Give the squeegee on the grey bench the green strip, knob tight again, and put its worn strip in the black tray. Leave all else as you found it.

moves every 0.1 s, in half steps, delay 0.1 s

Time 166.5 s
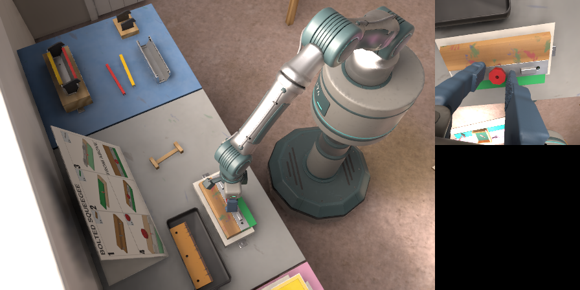C562 R512801364500600500482500598042e569678415

R500498496500488500460
R502496500500498500460
R502498502500500500460
R502498502500502500467
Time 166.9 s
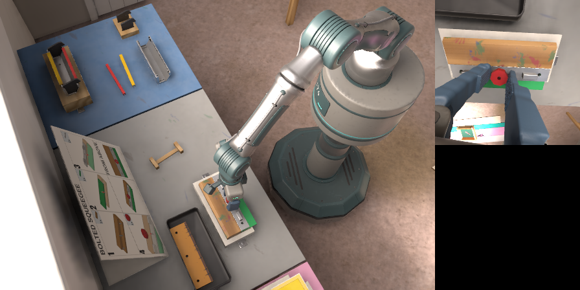C562 R512802363500600500476500597029e569679415

hold
hold
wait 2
R507496505498546500500
R514496504498594500500
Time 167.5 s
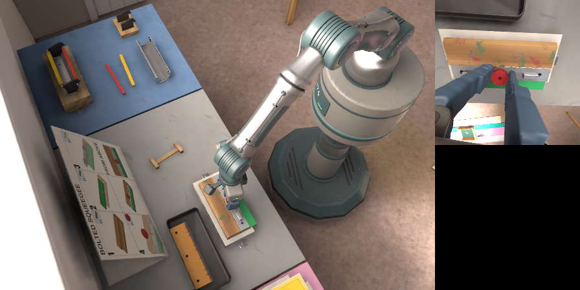C562 R512802363500600500479500598028e569679415

R516496502498616500500
R516496498498618500500
R515496496500618500500
R513496493500618498500
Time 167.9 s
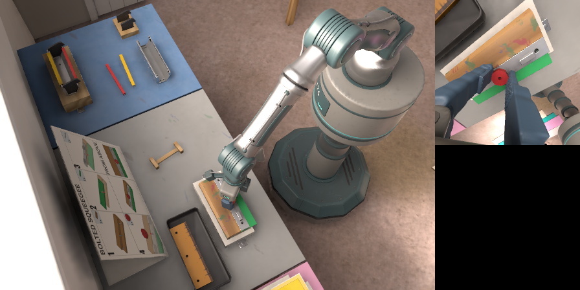C562 R515802363499600500558501581028e570677414

R509496491498616498500
R507496489498616500500
R504496486500616500500
R500496486500616500500
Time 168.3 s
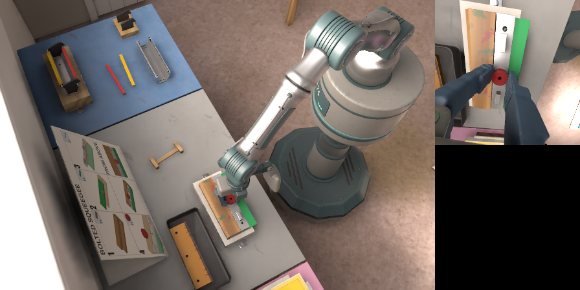C562 R517802360500600500599500510028e571678413

R497496488500616500500
R495498487500616502500
R491498491500616502500
R489496493500616502500
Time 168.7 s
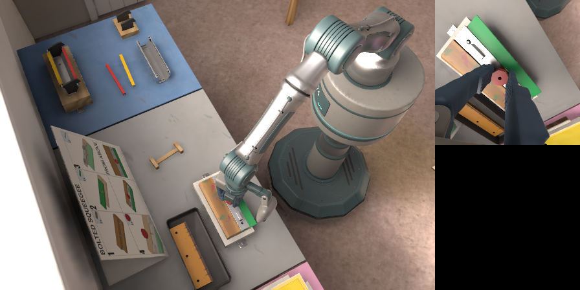C562 R516802357500600500574500433028e570681411

R487496494500616500500
R486496498500616500500
R486498500500616502500
R485498504500616502500
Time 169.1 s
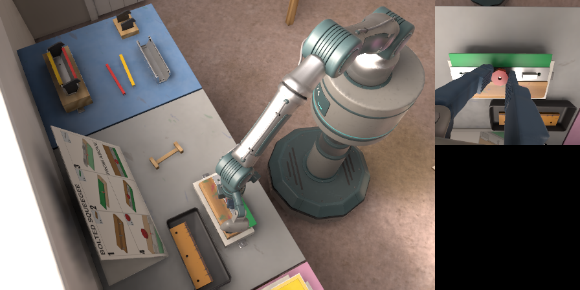C562 R513802356501600500499500400028e569683411

R485498508500616502500
R487498511500616500500
R488498513500616500500
R490498515500616500500
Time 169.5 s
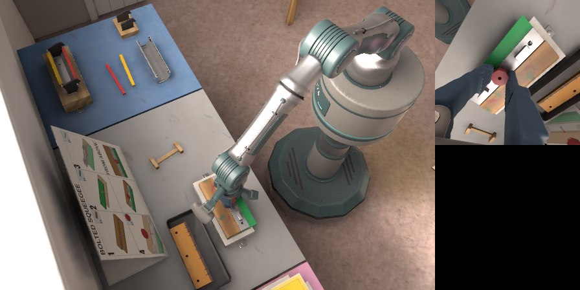C562 R511802357501600500424500435028e568683412

R494498517500616500500
R498498518500616500500
R502498518500616500500
R504498517500608500500
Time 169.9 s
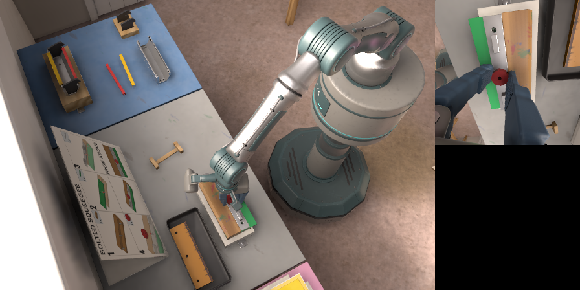C562 R510802360500600499401500513028e567682413

R505496513500568498500
R501496508500526498500
hold
R502498504500500500500
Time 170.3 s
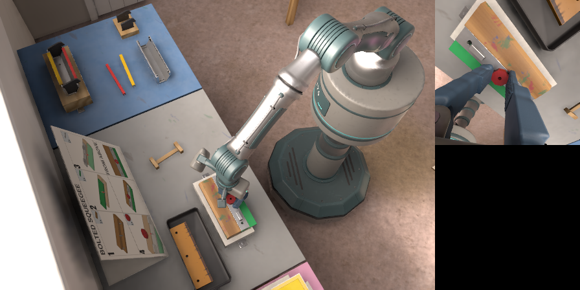C562 R510802361500600500415500552028e568681414

hold
hold
R502498504500498500514
hold
hold
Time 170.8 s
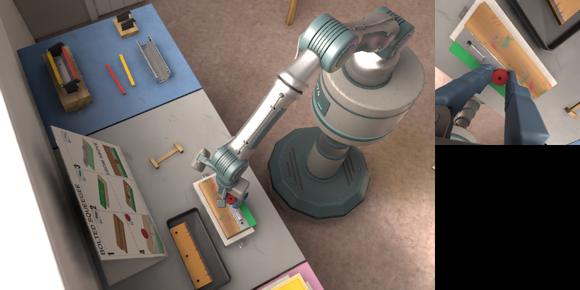C562 R510802361500600500415500552028e568681414

hold
hold
R502496502
R500496502500496500500
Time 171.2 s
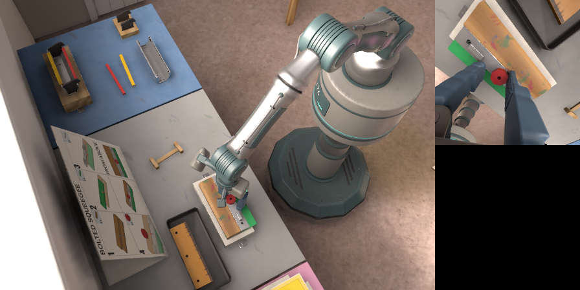C562 R510802362500600500414500552042e568681414

R496494502500478500500
R490490499500452500500
R491488493500420500500
R496488485500396500500
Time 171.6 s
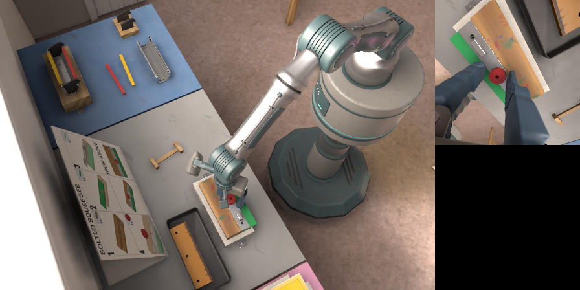C562 R508801361500600500402500521042e567682414

R502492482500386500500
R508494483500384500500
R512496483498384502500
R514496485498384502500
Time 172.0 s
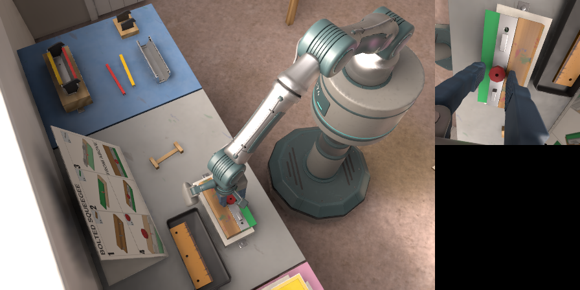C562 R509800357500600500419500442042e568683412

R517496490498384500500
R519496492500384500500
R521496496500384500500
R522496501500384500500
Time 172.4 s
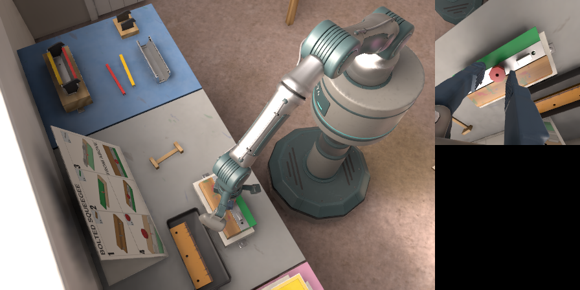C562 R512800355500600500490500401042e570682411

R523498507500384500500
R523498511500384500500
R519498512500384500500
R516496516500384500500
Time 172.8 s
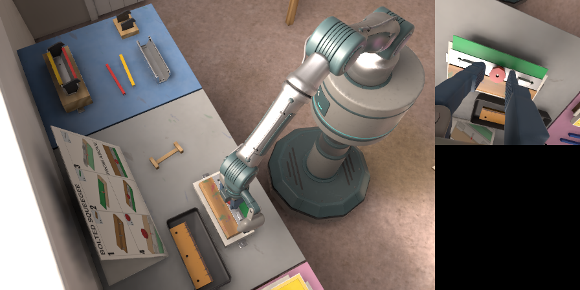C562 R517800356500600500567500426042e572679411

R512496519500384500500
R509496523500384500500
R505496523500384500500
R501496522500384500500
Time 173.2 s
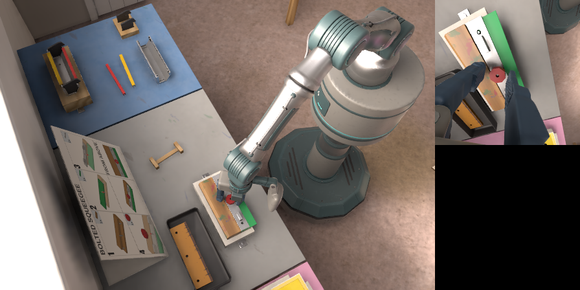C562 R518800360500600499600500501042e572676413

R495498522502384500500
R492498521502384500500
R488498519500384500500
R486498515500384500500
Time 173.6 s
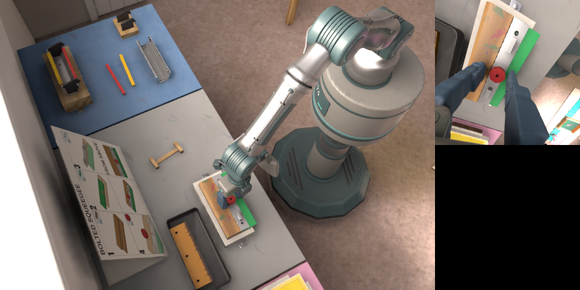C562 R516800364500600499565500576042e571676415

R485500510500384502500
R483504506500388502500
R486506502500406502500
R490504497500432500500
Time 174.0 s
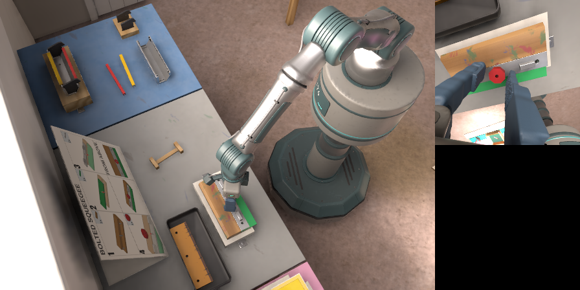C562 R513801365500600499493501600042e569678416

R496500496500464500500
R500498496500488502460
R502498498500498502460
R502496500500500500460
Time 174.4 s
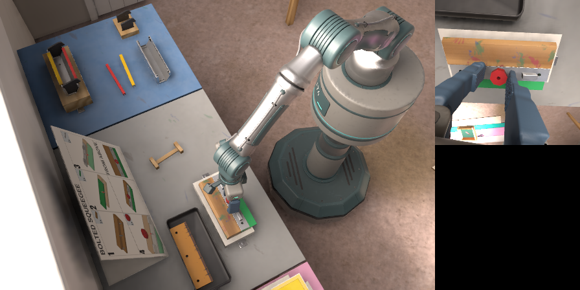C562 R512802363500600499477501597035e569679415

R502496502500502500465
R502496504
hold
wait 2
R507496505500546500500
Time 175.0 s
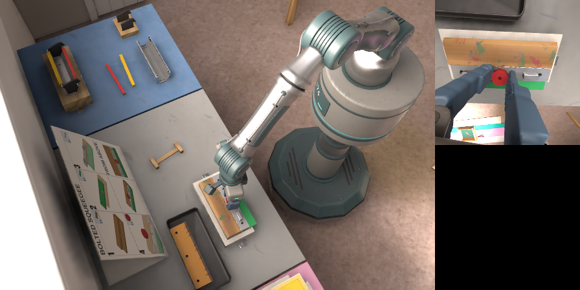C562 R512802363500600500477500597028e569679415

R514496504500594500500
R516496502498616500500
R516496498498618500500
R515496496500618498500
